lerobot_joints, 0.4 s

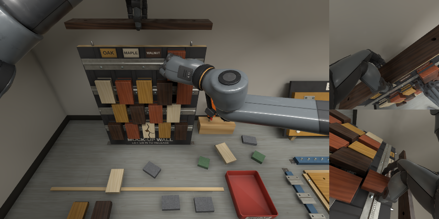R joints 74 74 -76 123 -16 -29 31, 619 -36 460, 99 0 -15, 2 99 14, 38, tips 16 9 123, 27 83 125, 6 44 74, -13 40 67. L joints 100 43 -52 78 70 -98 51, 661 73 579, 0 0 -100, -100 0 0, 52, tips 17 -11 124, 27 -80 125, 6 -80 125, -16 -80 121. Torso joints 713. Base. Head 0 40. Camera 136 0 677, 77 0 -64, 0 -100 0
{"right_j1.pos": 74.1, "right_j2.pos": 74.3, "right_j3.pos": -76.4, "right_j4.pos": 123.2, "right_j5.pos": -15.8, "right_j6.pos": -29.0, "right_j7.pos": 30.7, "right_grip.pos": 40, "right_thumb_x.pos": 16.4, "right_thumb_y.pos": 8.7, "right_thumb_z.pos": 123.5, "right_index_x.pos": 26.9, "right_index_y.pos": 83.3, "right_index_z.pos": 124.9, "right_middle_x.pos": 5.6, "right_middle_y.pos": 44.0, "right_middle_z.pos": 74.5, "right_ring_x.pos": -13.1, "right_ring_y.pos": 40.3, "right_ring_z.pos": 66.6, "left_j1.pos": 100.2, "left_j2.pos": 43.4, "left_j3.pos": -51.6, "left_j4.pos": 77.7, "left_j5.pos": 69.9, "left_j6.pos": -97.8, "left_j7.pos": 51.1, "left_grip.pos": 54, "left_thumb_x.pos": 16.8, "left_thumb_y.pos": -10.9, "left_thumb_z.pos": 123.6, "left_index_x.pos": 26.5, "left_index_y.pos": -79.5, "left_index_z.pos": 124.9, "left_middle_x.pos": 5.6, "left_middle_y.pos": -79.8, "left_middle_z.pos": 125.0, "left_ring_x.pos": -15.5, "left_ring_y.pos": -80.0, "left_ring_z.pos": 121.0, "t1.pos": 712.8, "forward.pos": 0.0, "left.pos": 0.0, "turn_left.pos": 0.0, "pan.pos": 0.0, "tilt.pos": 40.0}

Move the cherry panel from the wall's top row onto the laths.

{"right_j1.pos": 74.1, "right_j2.pos": 74.2, "right_j3.pos": -76.3, "right_j4.pos": 122.8, "right_j5.pos": -15.7, "right_j6.pos": -28.8, "right_j7.pos": 30.7, "right_grip.pos": 40, "right_thumb_x.pos": 16.4, "right_thumb_y.pos": 8.5, "right_thumb_z.pos": 123.5, "right_index_x.pos": 26.6, "right_index_y.pos": 82.7, "right_index_z.pos": 124.9, "right_middle_x.pos": 5.6, "right_middle_y.pos": 44.1, "right_middle_z.pos": 74.2, "right_ring_x.pos": -13.2, "right_ring_y.pos": 40.3, "right_ring_z.pos": 66.7, "left_j1.pos": 100.3, "left_j2.pos": 43.4, "left_j3.pos": -51.6, "left_j4.pos": 77.6, "left_j5.pos": 69.9, "left_j6.pos": -97.9, "left_j7.pos": 51.0, "left_grip.pos": 39, "left_thumb_x.pos": 18.4, "left_thumb_y.pos": -38.9, "left_thumb_z.pos": 118.6, "left_index_x.pos": 26.5, "left_index_y.pos": -64.4, "left_index_z.pos": 122.5, "left_middle_x.pos": 5.6, "left_middle_y.pos": -70.7, "left_middle_z.pos": 123.5, "left_ring_x.pos": -16.5, "left_ring_y.pos": -76.0, "left_ring_z.pos": 121.1, "t1.pos": 712.9, "forward.pos": 0.0, "left.pos": 0.0, "turn_left.pos": 0.0, "pan.pos": 0.0, "tilt.pos": 40.0}
